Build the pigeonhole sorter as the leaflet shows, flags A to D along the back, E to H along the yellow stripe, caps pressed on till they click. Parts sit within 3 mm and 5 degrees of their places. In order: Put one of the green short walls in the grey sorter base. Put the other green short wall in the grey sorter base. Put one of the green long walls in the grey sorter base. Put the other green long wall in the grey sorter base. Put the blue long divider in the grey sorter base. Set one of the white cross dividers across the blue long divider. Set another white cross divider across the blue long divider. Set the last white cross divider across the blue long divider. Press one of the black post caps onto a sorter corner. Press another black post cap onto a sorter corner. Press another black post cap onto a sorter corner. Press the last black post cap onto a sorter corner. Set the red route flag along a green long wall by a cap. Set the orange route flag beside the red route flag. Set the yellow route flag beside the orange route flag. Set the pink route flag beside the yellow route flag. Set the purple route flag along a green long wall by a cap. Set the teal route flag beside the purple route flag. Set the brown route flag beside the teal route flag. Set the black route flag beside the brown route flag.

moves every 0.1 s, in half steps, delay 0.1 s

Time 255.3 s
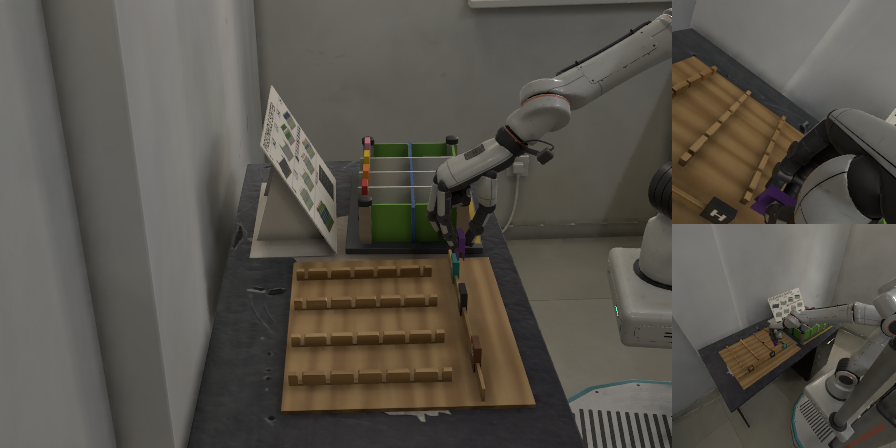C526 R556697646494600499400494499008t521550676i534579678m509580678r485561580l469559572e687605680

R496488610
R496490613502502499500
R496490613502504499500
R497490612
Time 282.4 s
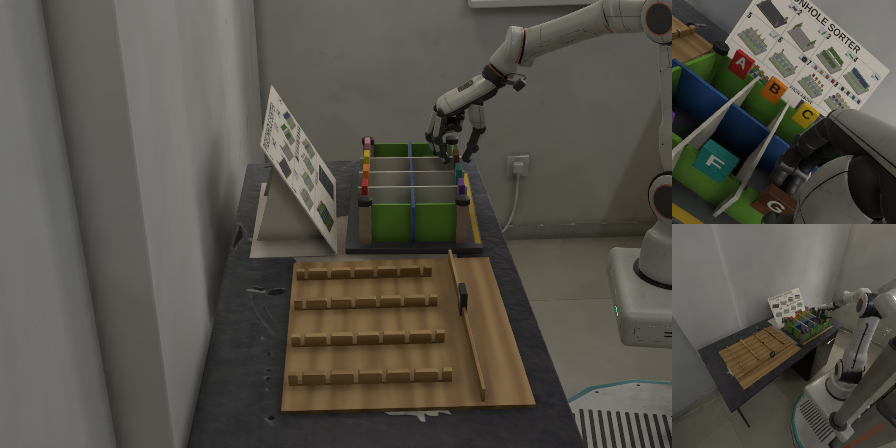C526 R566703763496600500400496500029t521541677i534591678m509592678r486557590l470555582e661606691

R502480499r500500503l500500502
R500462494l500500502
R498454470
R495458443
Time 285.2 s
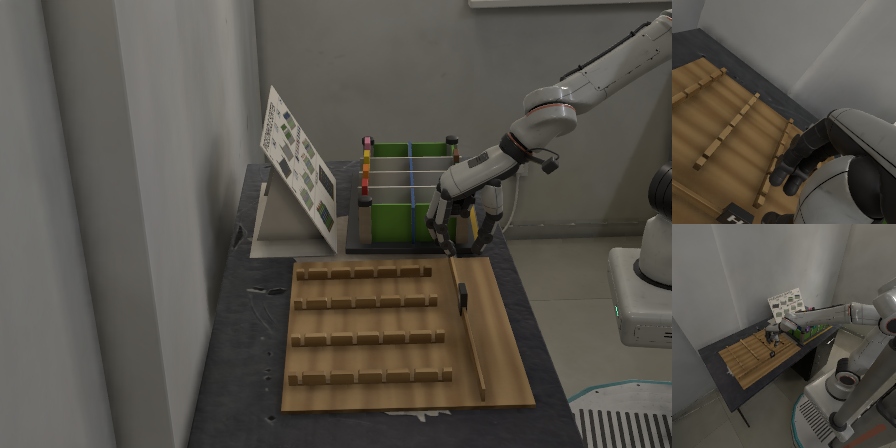C526 R557699635495600502400495499029t521541677i534591678m509592678r486557594l470555585e683604680

R502518499
hold
hold
R500498503500500500500
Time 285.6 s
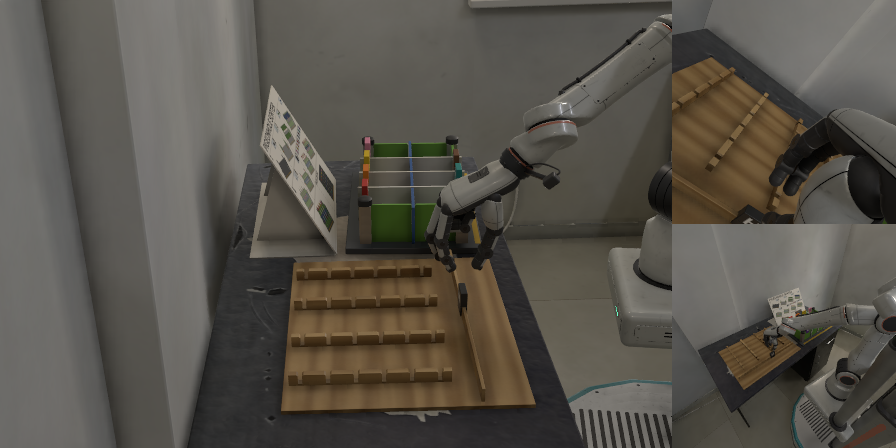C526 R557704632494600500400494498029t521541677i534591678m509592678r486557594l470555585e681604679

hold
R501502502
R501514502
R500528503
R501542504
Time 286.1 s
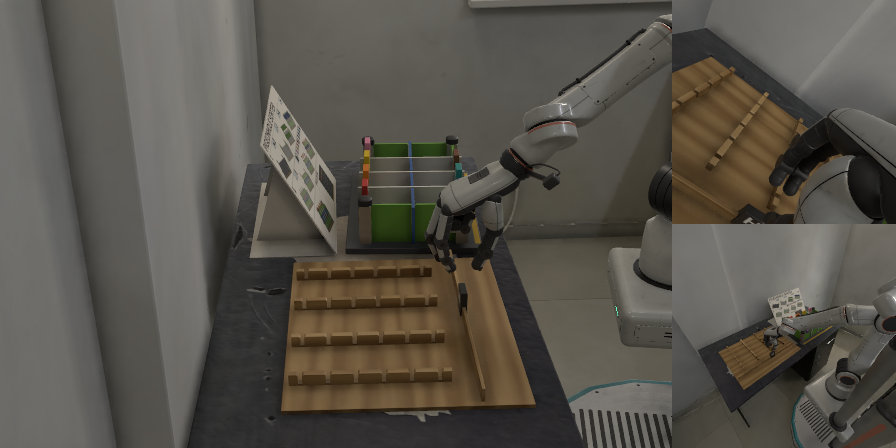C526 R557705632494600500400494498029t521541677i534591678m509592678r486557594l470555585e680604679

R503550503
R503552503
R501546502t500503500i500498500m499496499
R500534503t500506500i500496500m499494499
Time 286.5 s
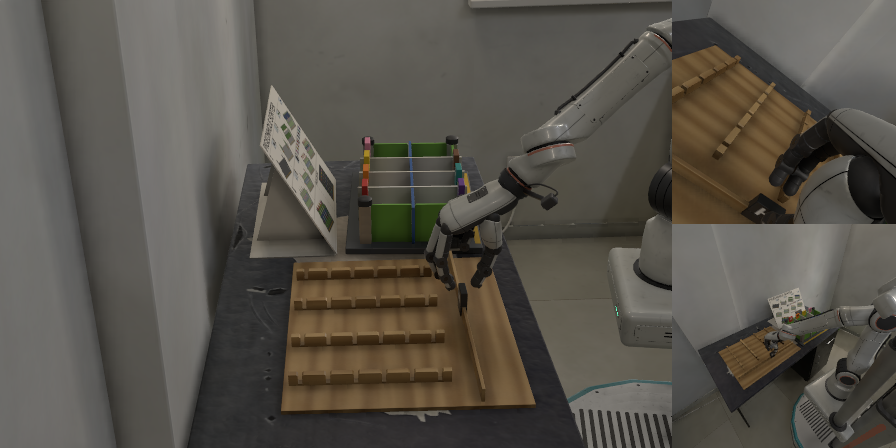C526 R557716633494600500400494498029t521541677i534591678m509592678r486557594l470555585e676603677

R501524502i500496500m500494500
R501512502t500505500i500495500m500496500
Rt500505500i500495500m500495500
Rt500505500i500495500m500495500
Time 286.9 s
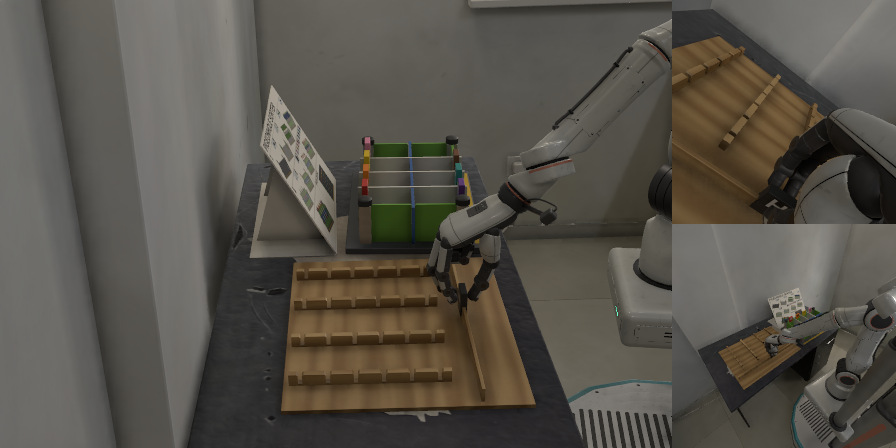C526 R557721633494600500400494498018t521547677i534587678m509585678r486557594l470555585e673603676

R501496502t500505500i500495500m500495500
R501484502t500500499i500495500m500500499
R500472503t500504499i500499500m500498499
R501460502t501509497i499498498m500496498r500500498l501501498
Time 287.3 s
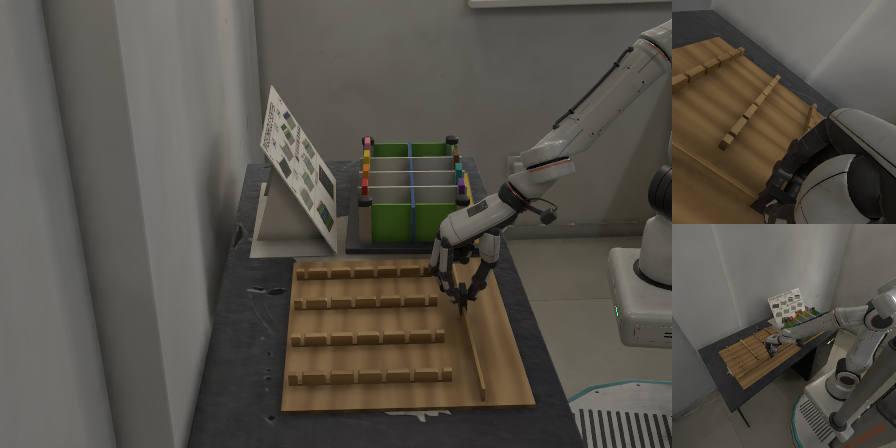C526 R557720633494600500400494498011t521549677i534581678m509581678r486557594l470555585e673603676

R501454502t501514496i499497498m500494498r500500496l501501496
R500456500t501514496i499495498r500500496
R500468500i499494498r500500496l501501496
R501484502t501512496m499494497r500500496l501501496
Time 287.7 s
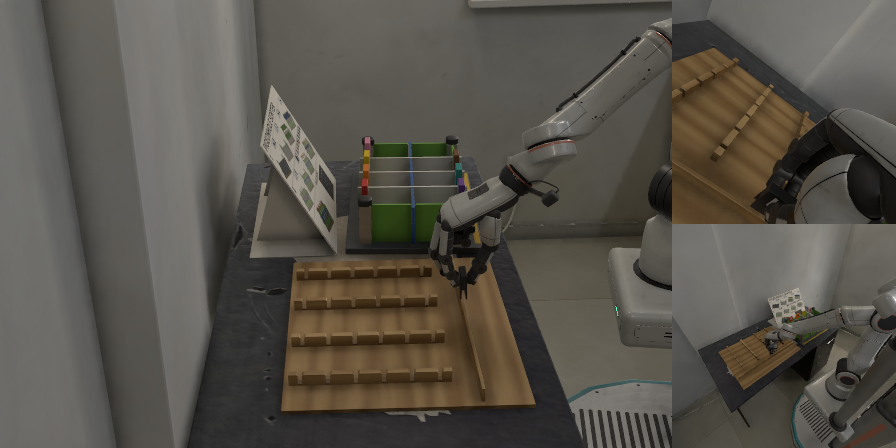C526 R557710633494600500400494498008t522552676i534582678m509581678r486557590l470556581e679604678

Rr500500496
Rr500501496l500501497
Rm500494498r500501496l500501497
hold
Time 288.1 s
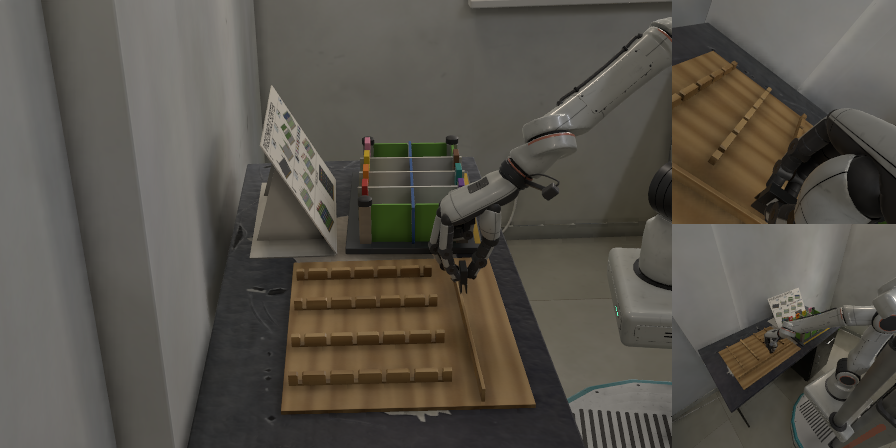C526 R557709633494600500400494498008t522552676i534582678m509581677r486558585l470557577e679604678

Rr499501496l500501497
R500498503
R501498504
Rr500502499l500501499
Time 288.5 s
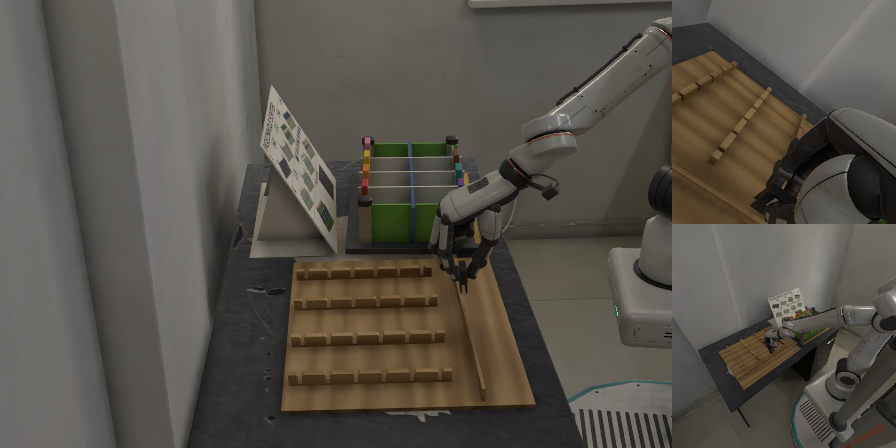C526 R557709633494600500400494498008t522552676i534582678m509581678r486559580l469559573e679604678

hold
hold
R501480504
R499458511
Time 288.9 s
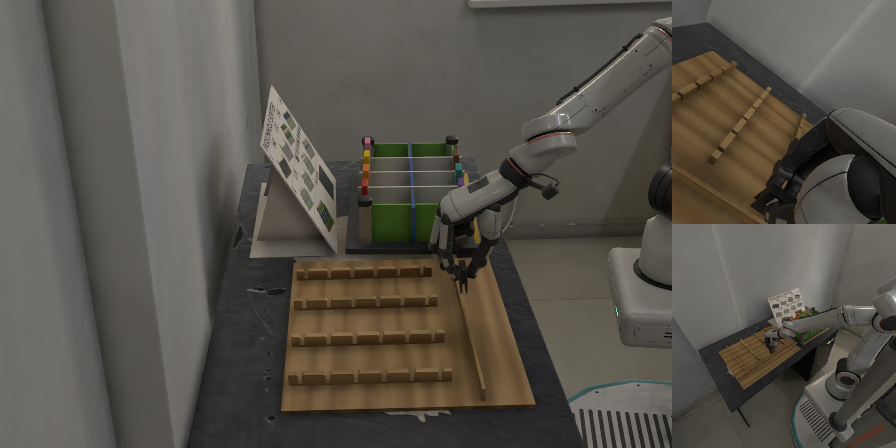C526 R557709633494600500400494498008t522552676i534582678m509581678r486560580l469560572e679604678

R498438531
R498436555
R493450580
R492472600
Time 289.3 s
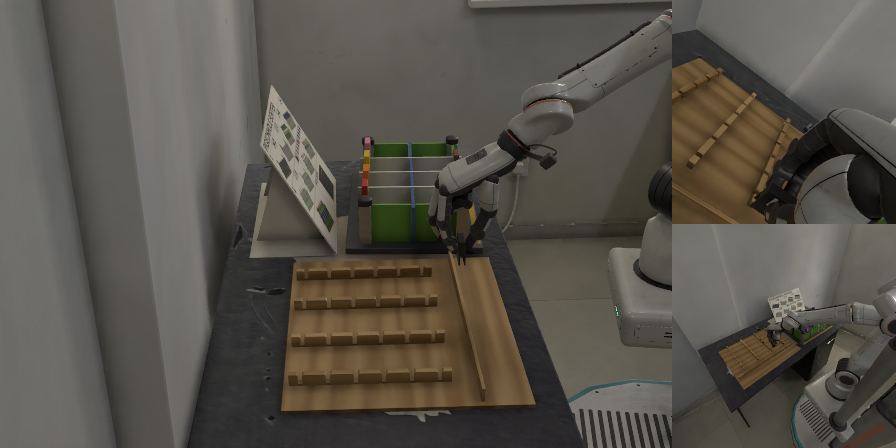C526 R556696644494600500400494498008t522552676i534582678m509581678r486560580l469560572e688605680

R492488609
R491494611
R493498610
R493496610
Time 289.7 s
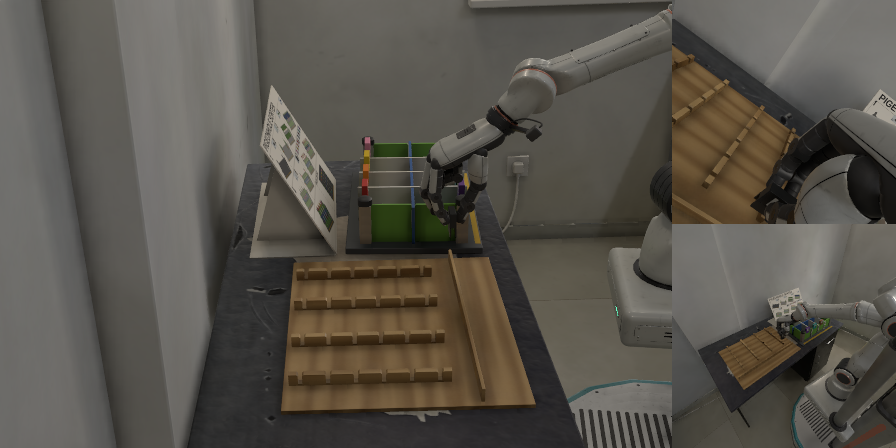C526 R555694665494600499400494498008t522552676i534582678m509581678r486560580l469560572e691605677

R491496611
R491498611
R493498610504502502500
R491498611
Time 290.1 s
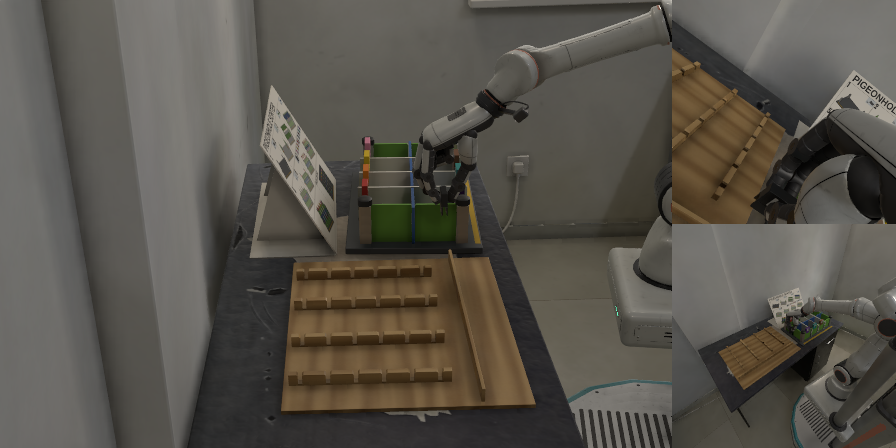C526 R552693688494600499400494498008t522552676i534582678m509581678r486560580l469560572e687605673

R492498609
R492498609
R493498610
R493498610
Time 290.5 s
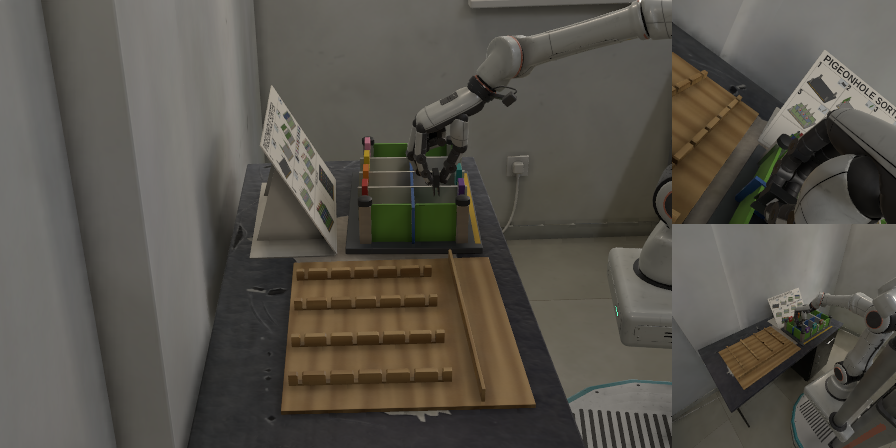C526 R550693712493600499400493498008t522552676i534582678m509581678r486560580l469560572e678604673

R492496609
R493496607
R496498610
R499498610501502502500
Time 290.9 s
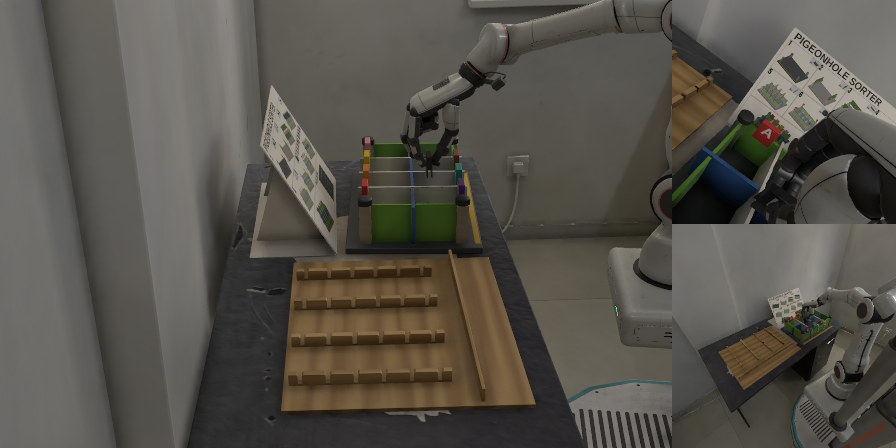C526 R548692735493600499400493498008t522552676i534582678m509581678r486560580l469560572e666604680

R504496608
R512496607
R520496605
R530496601500500500500
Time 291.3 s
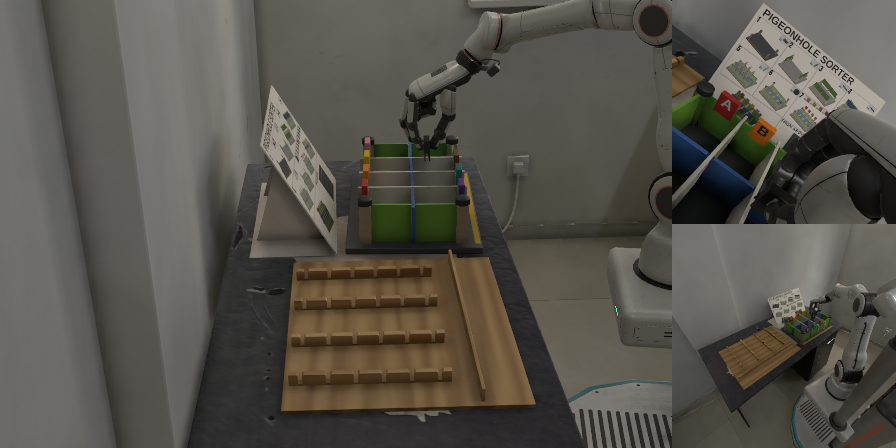C526 R549692759492600499400492498008t522552676i534582678m509581678r486560580l469560572e657606692

R549496595
R561498585
R564504569501502502500
R557512556
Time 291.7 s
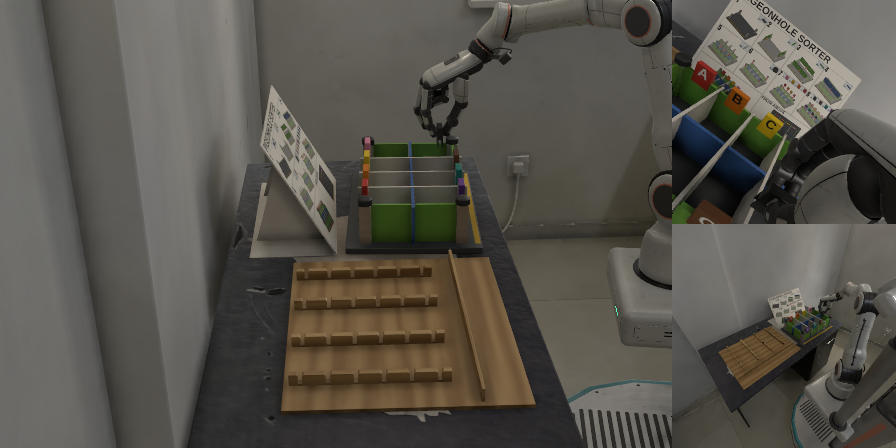C526 R560691779492600498400492498008t522552676i534582678m509581678r486560580l469560572e655609702

R539520535
R522522518
R507514505
hold
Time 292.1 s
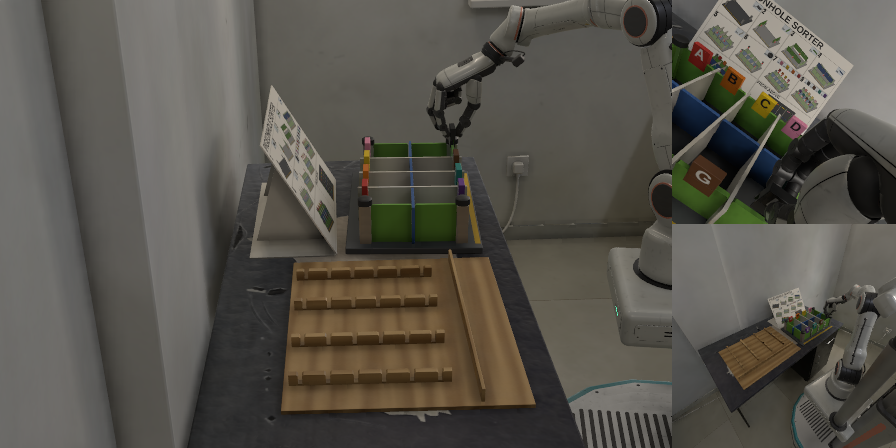C526 R567695786491600498400491499008t522552676i534582678m509581678r486560580l469560572e656610706

R500500497502500499500
hold
hold
R503506495500498500500
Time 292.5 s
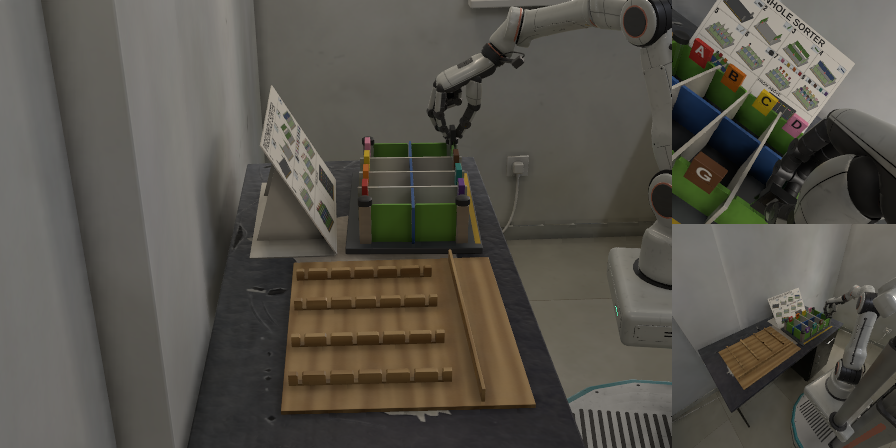C526 R567696786492600499400492499008t522552676i534582678m509581678r486560580l469560572e656611706

R506516492
R506522495500498500500
R503522497
R502524499
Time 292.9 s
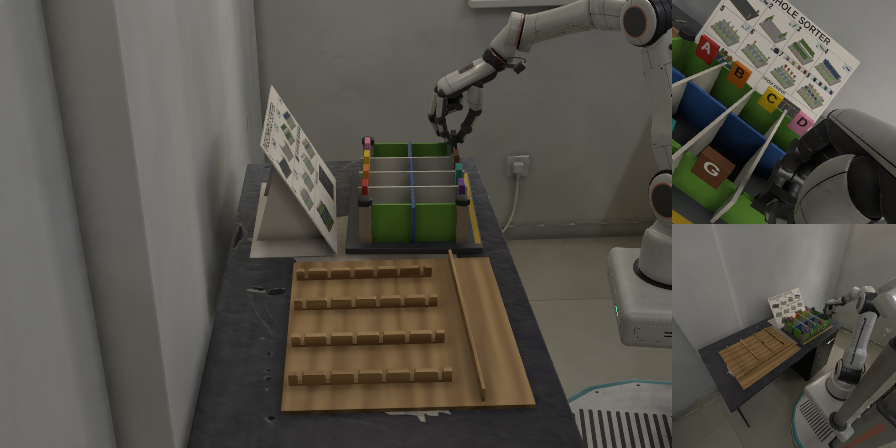C526 R567700785492600499400492497008t522552676i534582678m509581678r486560580l469560572e656611706

R502522499
R502512499
hold
hold
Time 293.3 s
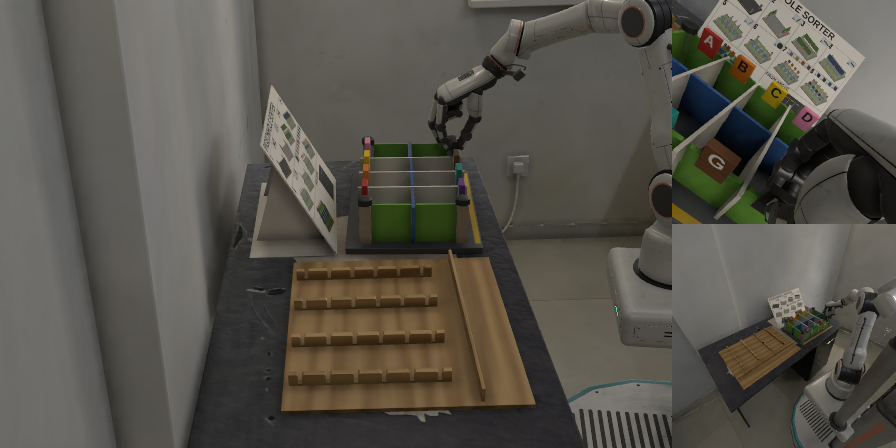C526 R567703785492600499400492497008t522552676i534582678m509581678r486560580l469560572e655611707

Rt500508498i499496499m499495498
Rt500503499i500498499m500498499
Rt500499500i500501500m500501500
Rt500499500
Rt500499500i500502500m500502500
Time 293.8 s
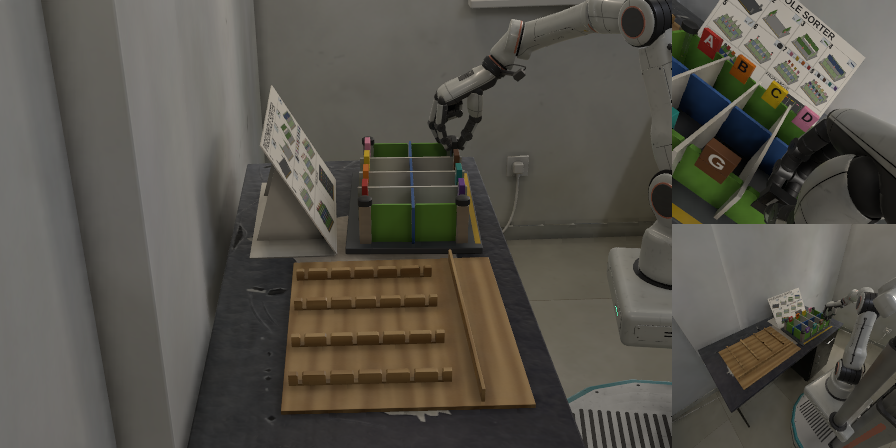C526 R568703785492600499400492497011t522550676i534583678m509582678r486560580l469560572e655611707

R499500498t500498500i500503500m500503500
Rt500494500i500506500m500507500r500499502l500499502
Rt500492500i500507500m500508500r500498506l500500504
R502498499r500498505l500498505
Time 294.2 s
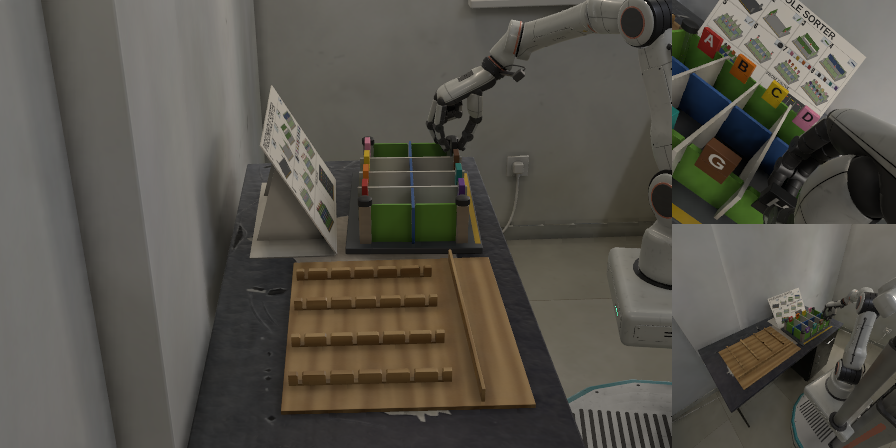C526 R567704785492600499400492497023t522544676i534589678m509589678r486559582l469559574e655611707

Rr500498509l501497508
hold
Rr500499506l501500502
R502494499l501500502
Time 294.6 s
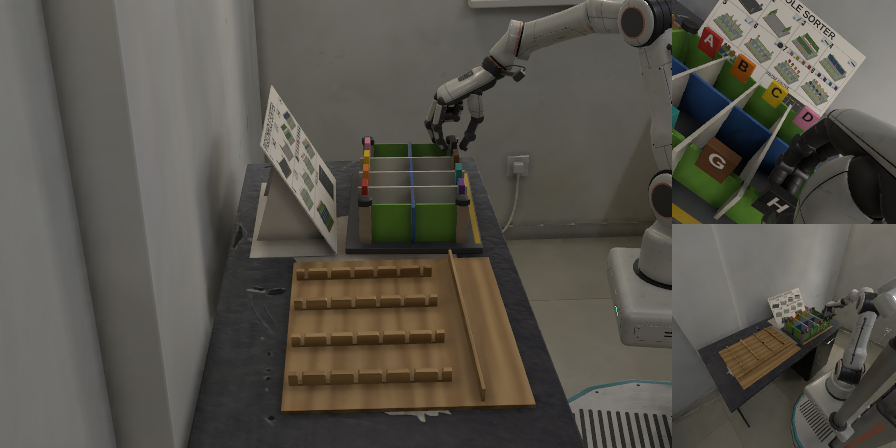C526 R567704785492600499400492497029t522542676i534591678m509592678r486557591l469556582e655611707

R502480499r500500502
R502460499t500497500i500503500m500503500
R502436499t500491500i500509500m500509500l500499502
R502420499t500486500i500514500m500514500
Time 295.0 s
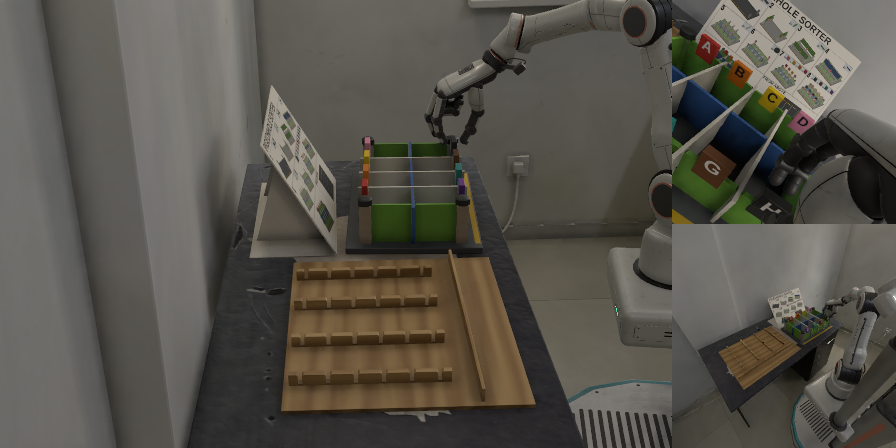C526 R567696785492600499400492497036t521538676i534595678m509595678r486557594l470556584e656610705

R502416499t500486500i500514500m500514500
R502424499500500500500
R500444497
R500462497
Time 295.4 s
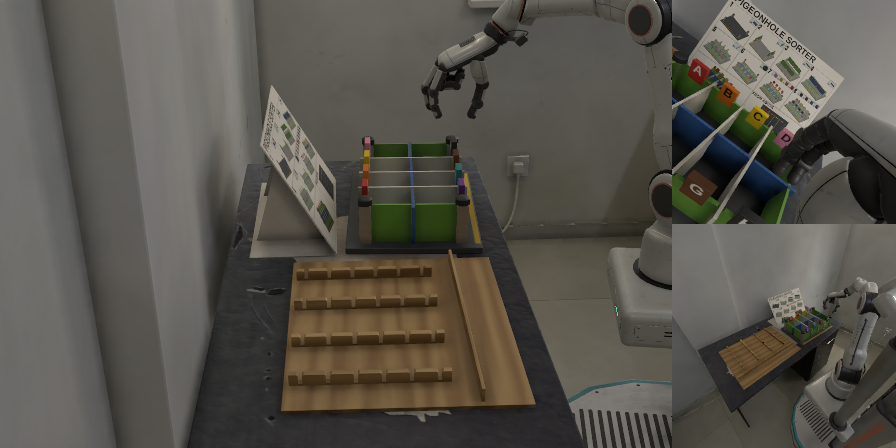C526 R568681785492600499400492497063t521525676i534609678m509609678r486557594l470555585e657609703

R500482500t500499500
R500494500
hold
hold
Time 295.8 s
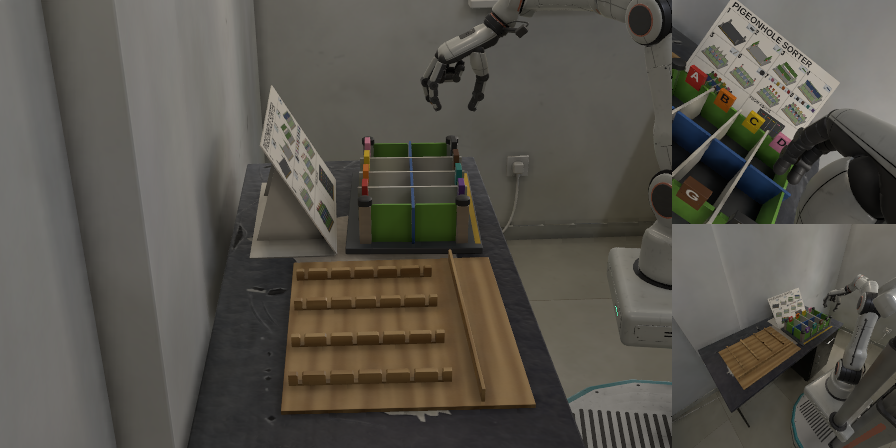C526 R567678785492600499400492497064t521524676i534609678m509609678r486557594l470555585e657609703

hold
hold
R502498496
hold
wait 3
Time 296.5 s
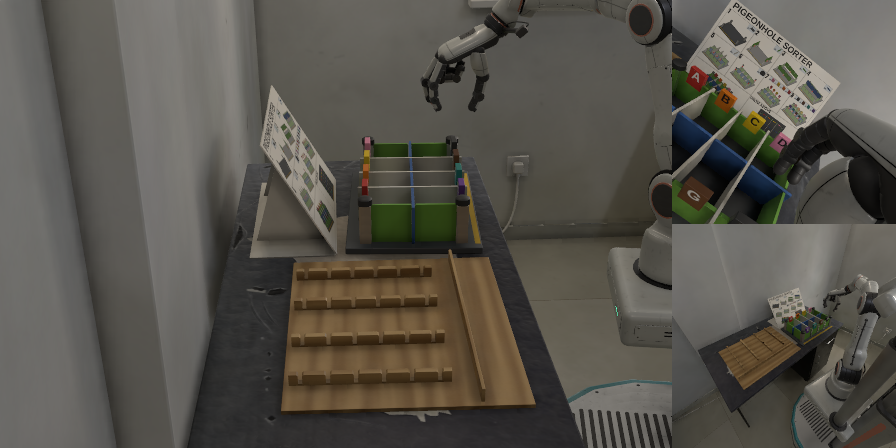C526 R567678785492600499400492497064t521524676i534609678m509609678r486557594l470555585e658609703

hold
hold
hold
hold
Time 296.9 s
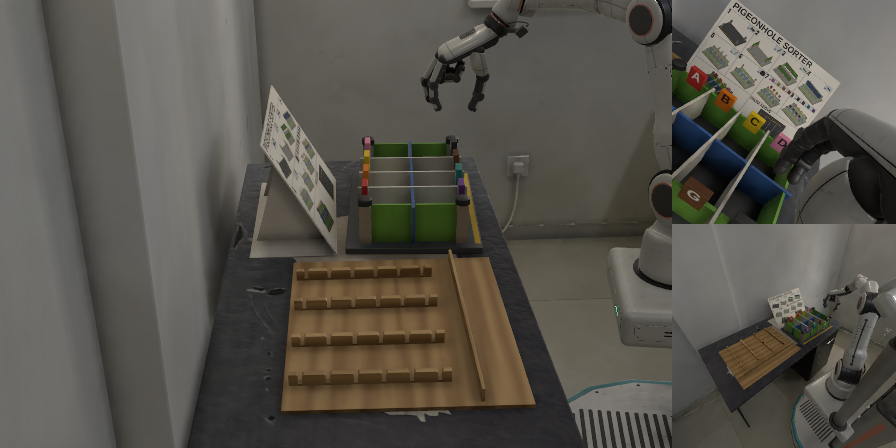C526 R567678785492600499400492497064t521524676i534609678m509609678r486557594l470555585e658609703

hold
hold
hold
hold
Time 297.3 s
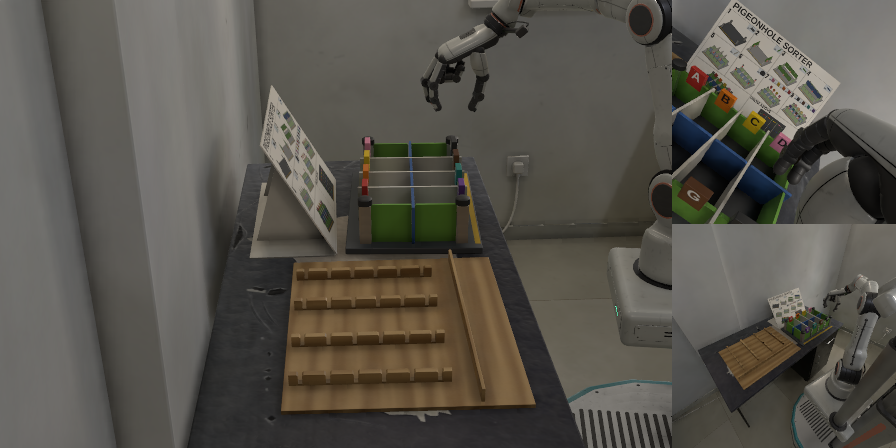C526 R567678785492600499400492497064t521524676i534609678m509609678r486557594l470555585e658609703

done
